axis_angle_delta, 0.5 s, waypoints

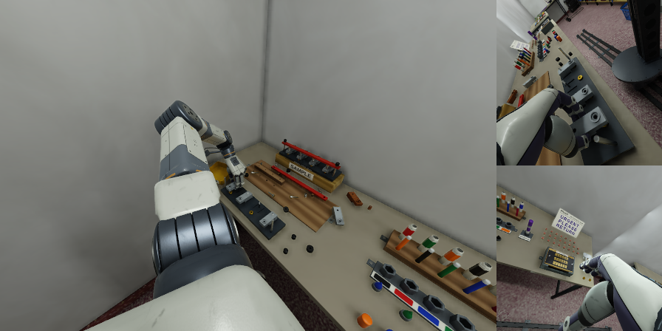R 340 -497 433, 0 0 -100, 100 0 0, 96, tips 15 -12 123, 21 106 124, 4 106 125, -13 107 122, -28 104 102. L 267 664 56, 0 0 -100, -28 96 0, 24, tips 15 -26 124, 24 -66 126, 7 -66 125, -10 -42 56, -22 -42 51. Base. Head 67 36. Camera 85 80 610, 32 74 -59, 92 -40 0

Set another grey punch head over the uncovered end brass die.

right position: -0.1 0.0 0.0
left position: 0.0 0.0 -1.2; rotation: 0.25 0.94 -0.23 0.1; gripper: 1.0; thumb: 0.2 -2.2 -0.7; index: -0.1 1.1 -0.3; middle: -0.1 1.1 -0.4; ring: 0.0 0.0 0.0; little: 0.0 0.0 0.0
base: 0.0 0.0 0.0
head: -0.1 0.0
